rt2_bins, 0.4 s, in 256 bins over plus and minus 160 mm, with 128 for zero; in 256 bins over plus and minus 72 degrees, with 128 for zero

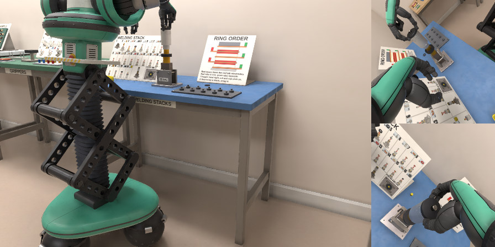R 470 -45 1057, 1 0 -100, 94 35 1, 46, tips 15 15 124, 24 76 125, 7 77 125, -10 43 56, -22 42 51. L 454 216 1041, 0 0 -100, 0 100 0, 36, tips 15 -21 124, 24 -73 126, 6 -72 125, -10 -40 66, -21 -39 60. Base. Camera -790 -1147 1049, 76 58 -30, 61 -79 -1

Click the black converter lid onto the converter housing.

0 128 128 137 128 128 128 172 128 128 128 128 128 128 128 128 128 128 128 128 128 128 128 128 128 128 128 128 128 159 128 128 128 128 128 128 128 128 128 128 128 128 128 128 128 128 128 128
